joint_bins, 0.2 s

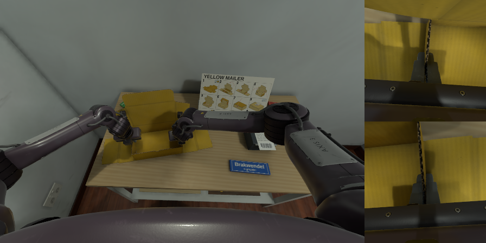R joints 68 11 -107 75 -47 -34 137, 524 16 18, 40 7 -91, 16 -99 0, 2. L joints 45 50 -67 92 -63 -36 123, 493 250 40, 24 3 -97, 13 -99 0, 2. Torso joints 799. Base. Head 0 54. Camera 124 1 720, 58 0 -81, 0 -100 0

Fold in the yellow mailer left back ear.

128 129 128 130 127 127 128 0 128 128 128 129 128 127 128 46 128 128 128 128 128 128
